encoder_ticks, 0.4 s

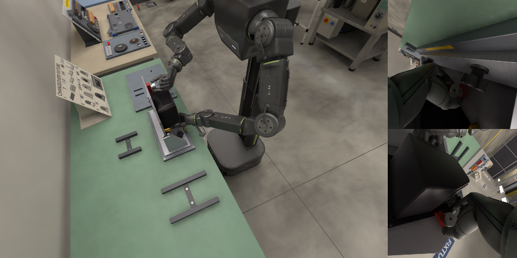R joints 50 30 -77 125 -12 -56 -36, 503 38 1176, 100 0 0, 0 95 -31, 21, tips 12 16 104, 13 62 105, 5 37 61, -8 33 53, -18 32 48. L joints 18 43 -65 101 -64 -23 -12, 501 110 959, 100 0 7, -4 87 50, 21, tips 13 -16 105, 12 -63 105, 5 -36 62, -8 -34 54, -18 -32 48. Torso joints 892. Base. Camera 522 691 1701, -13 -56 -82, -92 38 -11
2616,2387,1170,3469,1911,1410,1633,21,12,16,104,13,62,105,5,37,61,-8,33,53,-18,32,48,2250,2536,1303,3196,1325,1787,1915,21,13,-16,105,12,-63,105,5,-36,62,-8,-34,54,-18,-32,48,892,0,0,2048

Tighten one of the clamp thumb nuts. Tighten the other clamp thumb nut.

2616,2387,1171,3470,1913,1410,1634,6,13,29,102,14,49,103,5,36,61,-8,34,54,-17,32,49,2250,2536,1302,3197,1327,1786,1912,3,14,-31,102,14,-48,102,5,-36,60,-8,-34,53,-17,-33,48,892,0,0,2048
